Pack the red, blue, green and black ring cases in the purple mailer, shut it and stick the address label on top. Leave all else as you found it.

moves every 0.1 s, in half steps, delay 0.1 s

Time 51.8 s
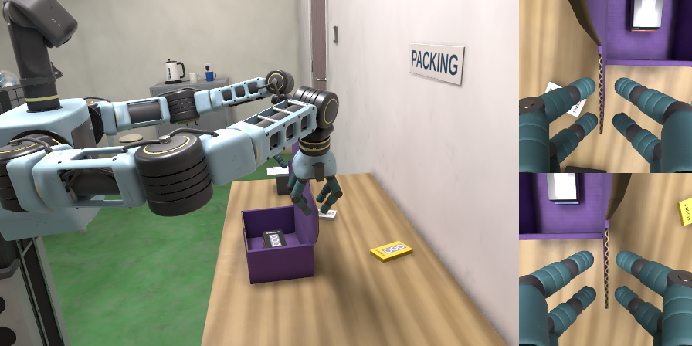C519 R522586445500597525599497510017t519483631i519516631m481516630r481484631e466542379 L514586518505597476401502488014t519515631i519484631m481486631r481514631e437547549

R498502500t500506500i500495500m500496500r500505500 Lt500495500i500505500m500505500r500495500
Rt500506500i500495500m500495500r500506500 Lt500494500i500505500m500505500r500495500
Rt500506500i500495500m500495500r500506500 Lt500495500i500505500m500505500r500495500
Rt500506500i500495500m500495500r500505500 Lt500495500i500505500m500502500r500495500
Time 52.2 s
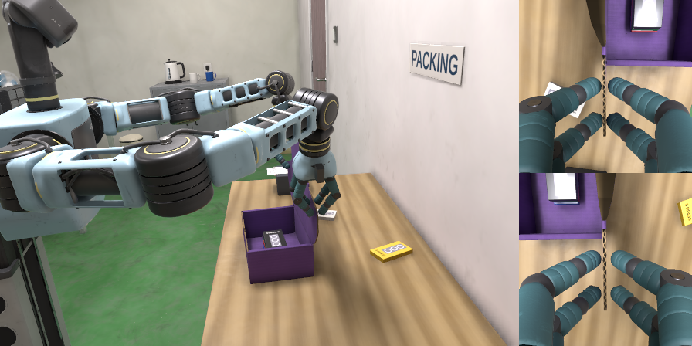C519 R522587445500597525599497510006t519490632i519512631m481512631r481489631e466542379 L514586518505597476401502488003t519509631i519489631m481491631r481508631e438548549

R496498499500502500500t500504500i500495500m500495500r500505500 L496498499500498500500t500496500i500505500m500499500r500500499
R492498500500514500500t500500499i500495500m500495500r500505500 L491500498500486500500t500497498i500506497m500507497r500494497
R486498501500528500500t500507496i500492496m500492496r500508496 L485500495500472500500t500492495i500514492m500516492r500486492
R480500503500544500500t500513494i500485492m500485492r500515492 L478500495498454500500t500487492i500521487m500523487r500479488
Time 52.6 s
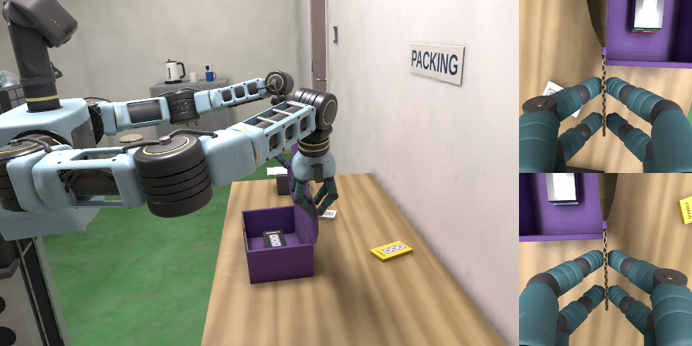C519 R522587445501597525600497506000t519492632i519508632m481509632r481493632e466542378 L514586518506597476401502485000t519507631i519491631m481491631r481507631e437548549

R474500504502556500500t500517492i500479488m500478487r500521487 L475498491498442499500t500486492i500521488m500523487r500479488
R470498505502564500500 L473498488498436499500t500486493i500520489
R471498507502568500500i500479488 L474498486498434499500m500522488r500480489
R471498509502568500500t500514493r500519489e492488485 L474498484498432500500
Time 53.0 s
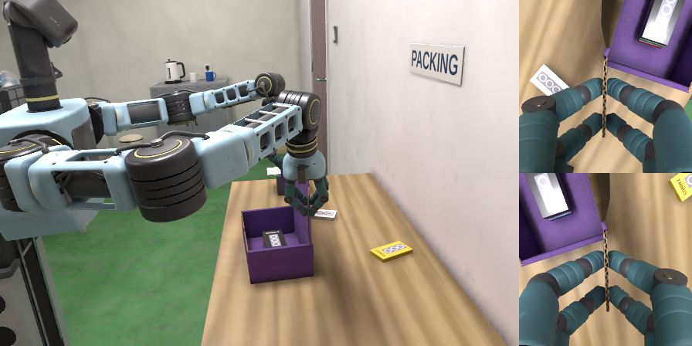C519 R518587446509597524597497476000t519494631i519507631m481508631r481495630e465542374 L510587517513597479410503456000t519506630i519493630m481492631r481506630e434549555

R472500513504570501500e496488493 L476500483496430501500
R473500515504570499500e497486497 L477500481496430499500
R473500517504570499500 L479500478498430499500
R475500518504570499500 L480500476497430497500
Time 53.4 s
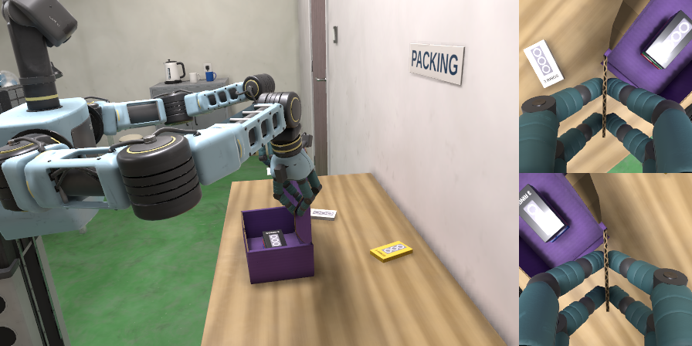C519 R514587447517596520581497442000t519494631i519507631m481508631r481495630e463540372 L507587514520597484433502426000t519506630i519493630m481492631r481506630e431550559

R476500520503568497500 L480500476497430497500
R476502520505568497500 L482500474497432495500
R474502522505568495500 L482502474496432493500
R474502522506570492500 L482502474495432489500
